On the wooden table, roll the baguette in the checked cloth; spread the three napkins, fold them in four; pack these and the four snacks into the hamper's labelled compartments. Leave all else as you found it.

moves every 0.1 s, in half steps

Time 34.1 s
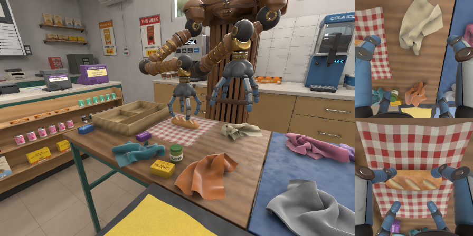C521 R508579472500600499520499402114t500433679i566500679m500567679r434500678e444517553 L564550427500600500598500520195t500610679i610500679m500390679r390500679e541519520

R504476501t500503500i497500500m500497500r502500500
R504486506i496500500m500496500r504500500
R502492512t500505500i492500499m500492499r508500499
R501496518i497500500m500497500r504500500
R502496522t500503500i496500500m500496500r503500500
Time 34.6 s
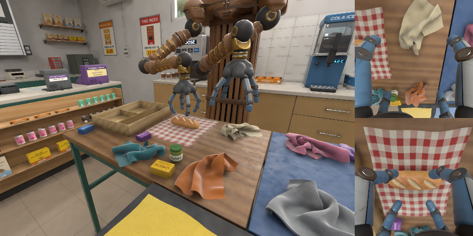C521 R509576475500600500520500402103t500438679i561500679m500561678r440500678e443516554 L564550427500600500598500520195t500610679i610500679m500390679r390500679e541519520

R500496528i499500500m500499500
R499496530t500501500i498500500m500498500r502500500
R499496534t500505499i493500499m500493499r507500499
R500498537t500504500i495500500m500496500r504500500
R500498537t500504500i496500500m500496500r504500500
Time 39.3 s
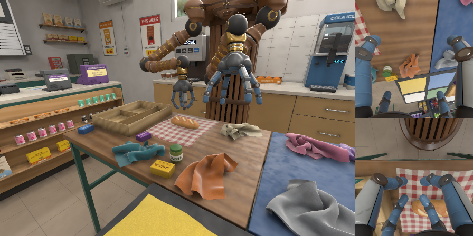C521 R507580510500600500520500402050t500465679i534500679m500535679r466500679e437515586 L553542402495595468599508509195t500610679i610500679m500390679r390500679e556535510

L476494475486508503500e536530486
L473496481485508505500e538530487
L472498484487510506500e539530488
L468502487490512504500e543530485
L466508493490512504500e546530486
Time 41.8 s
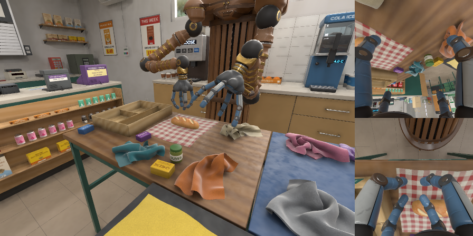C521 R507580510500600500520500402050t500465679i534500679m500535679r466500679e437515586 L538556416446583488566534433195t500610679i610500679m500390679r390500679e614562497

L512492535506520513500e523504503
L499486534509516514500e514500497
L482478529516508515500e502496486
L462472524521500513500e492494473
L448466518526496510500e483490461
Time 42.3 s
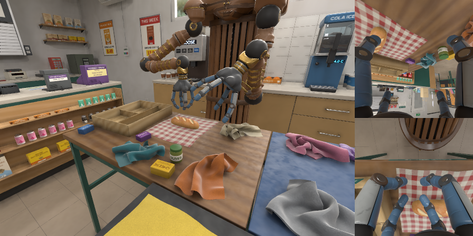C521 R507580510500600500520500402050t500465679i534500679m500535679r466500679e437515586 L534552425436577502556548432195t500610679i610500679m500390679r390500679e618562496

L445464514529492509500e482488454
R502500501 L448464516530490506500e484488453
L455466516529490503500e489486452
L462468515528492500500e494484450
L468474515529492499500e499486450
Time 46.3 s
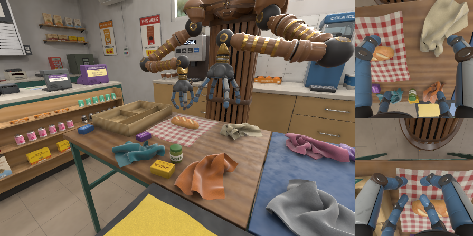C521 R507580509500600500520500402050t500465679i534500679m500535679r466500679e437515586 L551555448494600493599507512195t500610679i610500679m500390679r390500679e651501416

L530512527509492493500e510486496
L527510524507494494500e508488497
L524508520506494496500e510490497
L521506517506494496500e510490497
L518504514504496495500e505492498
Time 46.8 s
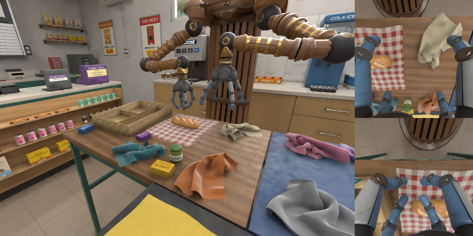C521 R507580509500600500520500402050t500465679i534500679m500535679r466500679e437515586 L557557453499600499598502519195t500610679i610500679m500390679r390500679e654498415

L513502510e503494499
L510502508503498499500e503496499
L506502507
hold
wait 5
L499498502
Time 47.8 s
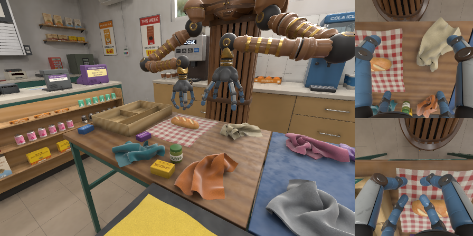C521 R507580509500600500520500402050t500465679i534500679m500535679r466500679e437515586 L559558455500600500598500520195t500610679i610500679m500390679r390500679e655497415

hold
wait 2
L501500503t500499500i499500500m500501500r501500500
L500500504t500497500i497500500m500503500r503500500
L500502506t500494502i490500503m500510503r510500503
L498504510t500499500i498500500m500502500r502500500
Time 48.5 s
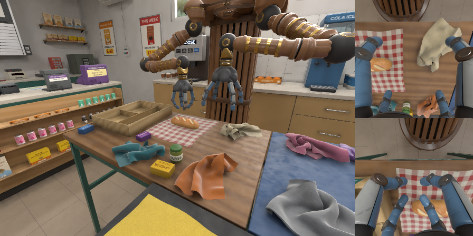C521 R507580509500600500520500402050t500465679i534500679m500535679r466500679e437515586 L558559455500600500598500520190t500605680i604500680m500396680r396500680e654497415

L497504512t500497501i495500502m500505502r505500502
L496504511t500487503i480500504m500520504r520500504
L496504511t500498499i498500499m500502499r502500499
L496504511t500500498
L496506511t500502497i507500496m500493496r493500496
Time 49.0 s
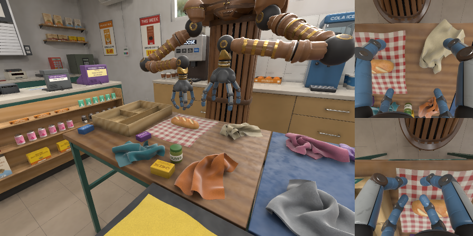C521 R507580509500600500520500402050t500465679i534500679m500535679r466500679e437515586 L557560458500600500598500520181t500601679i599500680m500401680r401500680e652499415

L497506512t500497499i500500498m500500498r500500498
L497504512t500495500i497500499m500503499r503500499
L497504512t500491501i491500502m500509502r509500502
L496506511t500479502i473500503m500527503r527500503
L496506511t500498500i497500500m500503500r503500500
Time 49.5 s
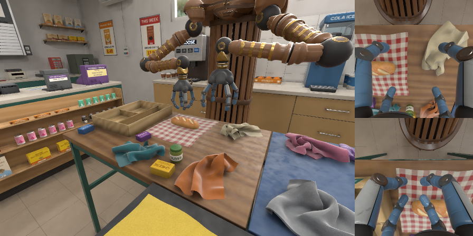C521 R507580509500600500520500402050t500465679i534500679m500535679r466500679e437515586 L556562461500600500598500520147t500584680i583500681m500417681r417500681e649501416

L497506512t500504499i502500498m500497498r498500498
L498506510t500507498i507500497m500493497r493500497
L496506509t500499500
L496504511t500491501i489500501m500511501r511500501
L497504512t500479500i472500500m500528500r528500500
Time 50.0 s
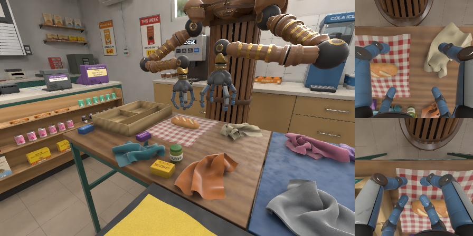C521 R507580509500600500520500402050t500465679i534500679m500535679r466500679e437515586 L554564464500600500598500520149t500585680i583500679m500417679r417500679e647503416

L497506512t500495499i496500500m500504500r504500500
L496506511t500495499i493500499m500507499r507500499
L496506511t500504499i510500499m500491499r491500499
L498506510t500501500
L498506510t500499500i503500500m500497500r497500500
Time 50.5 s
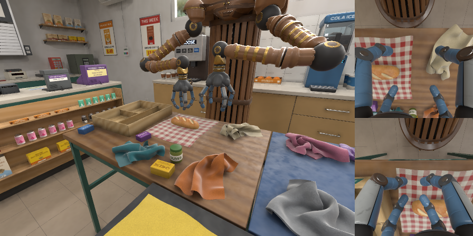C521 R507580509500600500520500402050t500465679i534500679m500535679r466500679e437515586 L553566466500600500598500520138t500580679i579500679m500422679r422500679e644504417

L497506512
L497506512t500497500i497500500m500503500r503500500
L496506511t500496500i494500500m500506500r506500500
L496506511t500488499i482500499m500518499r518500499
L498506510t500496500i496500500m500504500r503500500
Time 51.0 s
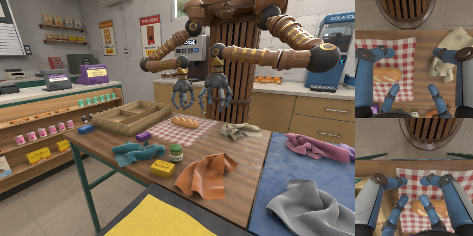C521 R507580509500600500520500402050t500465679i534500679m500535679r466500679e437515586 L552568469500600500598500520118t500570678i568500678m500433678r433500678e642506418

L498504510t500490499i487500499m500513499r513500499
L498504510t500500501i503500500m500497500r497500500
L498506510t500498500i500500501m500500501r500500501
L496508509i503500501m500497501r497500501
L496506511t500497500i498500500m500502500r502500500
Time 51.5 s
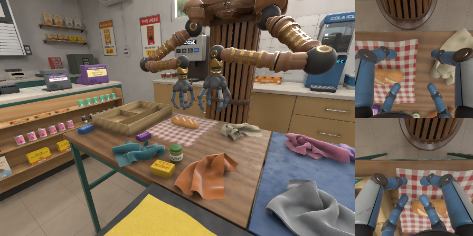C521 R507580509500600500520500402050t500465679i534500679m500535679r466500679e437515586 L550570472500600500598500520114t500567679i567500679m500433679r433500679e640508418

L497506512t500497500i494500499m500506499r506500499
L498506510t500488499i482500497m500518497r518500497
L498506510t500496500i497500500m500503500r503500500
L498506510t500491499i489500499m500511499r511500499
L496506509t500500501i503500502m500496502r497500502
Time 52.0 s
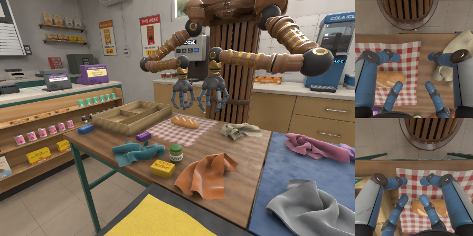C521 R507580509500600500520500402050t500465679i534500679m500535679r466500679e437515586 L549572474500600500598500520092t500557678i555500678m500445678r445500678e638510419

L496506509t500499501i499500501m500500501r500500501
L498508510t500500501i502500501r498500501
L498508510t500497500i497500500m500503500r503500500
L498506510t500496499i495500499m500505499r505500499
L498506510t500489497i483500496m500517496r517500496
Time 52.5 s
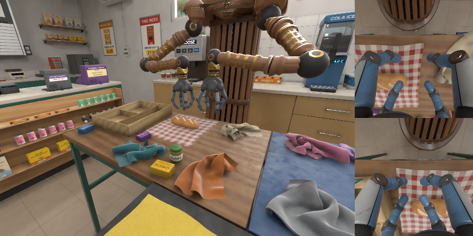C521 R507580509500600500520500402050t500465679i534500679m500535679r466500679e437515586 L548574477500600500598500520087t500554678i553500678m500447678r447500678e635512420

L498506510t500496500i497500500m500503500r503500500
L498508510t500493499i490500498m500510498r510500498
L498508510t500502502i503500502m500497502r497500502
L498506510t500498500i497500500m500503500r503500500e487496499
L496506509t500488497i483500495m500517495r517500495e487498499
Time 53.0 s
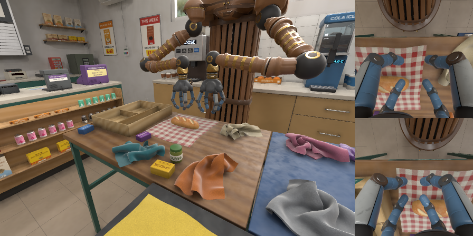C521 R507580509500600500520500402050t500465679i534500679m500535679r466500679e437515586 L547576479500600500598500520073t500548678i545500678m500455678r455500678e633513421

L496506509500500500500t500496500i497500501m500503501r503500501
L498506510t500498501
L499508508t500499501i499500501m500501501r501500501
L499508508t500500501i501500501m500500501r499500501
L499508508t500497501i497500501m500503501r503500501
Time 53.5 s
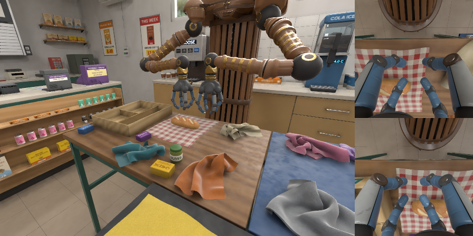C521 R507580510500600500520500402050t500465679i534500679m500535679r466500679e437515586 L546578481500600500598500520061t500542678i539500678m500461678r461500678e631514422

L498508510t500497501
L498506510t500495500i497500500m500503500r503500500
L499506508t500497499i495500499m500505499r505500499
L499506508t500490496i485500494m500515494r515500494
Lt500498499i497500499m500503499r503500499
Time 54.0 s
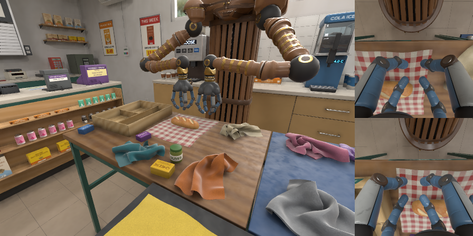C521 R507580510500600500520500402050t500465679i534500679m500535679r466500679e437515586 L545581483500600500598500520042t500533677i529500676m500471676r471500676e629516423

L501500503t500492497i490500496m500510496r510500496
Lt500503502i507500503m500493503r493500503
Lt500499500i498500500m500502500r502500500
Lt500504502i507500503m500493503r493500503
hold
R502500501 L502502501t500502502i505500502r495500502
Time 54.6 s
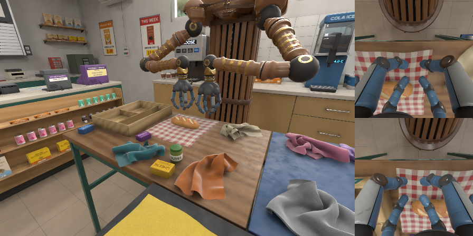C521 R507580510500600500520500402050t500465679i534500679m500535679r466500679e437515586 L545581483500600500598500520046t500534678i532500678m500468678r468500678e629516423

R502508501 L502510501t500501501
R504520501 L501520503
R503538503 L503536503
R503550503 L504550501
R503546503 L504548501
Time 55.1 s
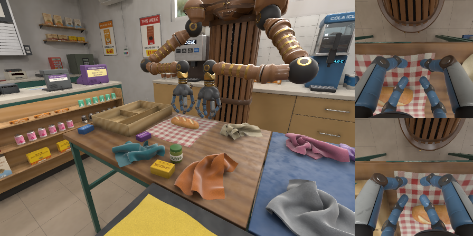C521 R507589510500600500519500402050t500465679i534500679m500535679r466500679e439517587 L545589484500600500598500520049t500535679i534500679m500466678r466500679e630518425

R504536501 L504538501
R502526501 L501524503
R502516501 L504516501
R501508503 L502510501
R501504503
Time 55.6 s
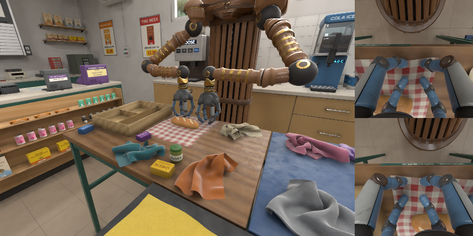C521 R507595510500600500520500402050t500465679i534500679m500535679r466500679e440518588 L545596484500600500598500520049t500534679i534500679m500466678r466500679e632520426

R502502501 L502504501
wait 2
Rt500502500i498500500m500497500r502500500 Lt500498500i497500500m500502500r502500500
Rt500503499i496500498m500495498r504500498 Lt500497499i495500498m500504498r505500498
Rt500508497i488500495m500487495r513500495 Lt500491497i486500495m500513495r513500495
Rt500513494i480500491m500480490r520500491 Lt500487494i479500490m500520491r520500491
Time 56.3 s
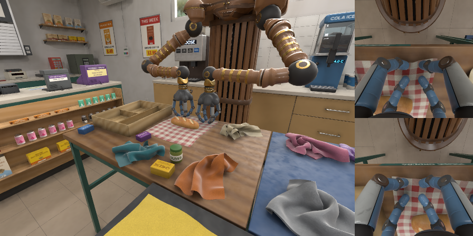C521 R507596510500600500520500402036t500471677i527500675m500526676r473500676e440518588 L545596484500600500598500520034t500528676i526500676m500474675r474500676e632520426

Rt500512495i482500492m500482492r518500492 Lt500488495i482500491m500518492r518500492
Rt500508497i488500495r512500495 Li490500495m500510495r510500495
Rt500490506i515500508m500516508r485500508 Lt500500501i501500502m500499502r499500502
Rt500489506i516500509m500516509r484500509 Lt500498500i498500500m500502500r502500500
Rt500495503i508500505m500508505r492500505 Li497500500
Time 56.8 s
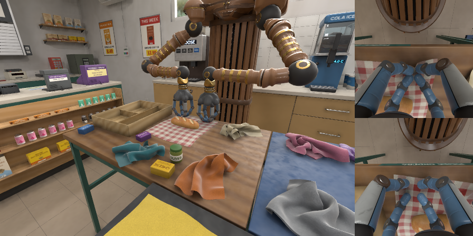C521 R507596510500600500520500402036t500471678i527500677m500527677r473500678e440518588 L545596484500600500598500520013t500519673i513500671m500486671r486500671e632520426

Rt500500501i503500502m500503502r498500502 Lt500495499i494500498m500506498r506500498
Rt500501500i499500500m500499500r501500500 Lt500496499i495500498m500505498r505500498
Rt500506497i492500496m500491496r509500496 Li495500498m500505498r505500498
Rt500512494i483500491m500483491r517500491 Lt500497499
Rt500512494i482500491m500482490r518500490 Li494500498m500506498r505499498
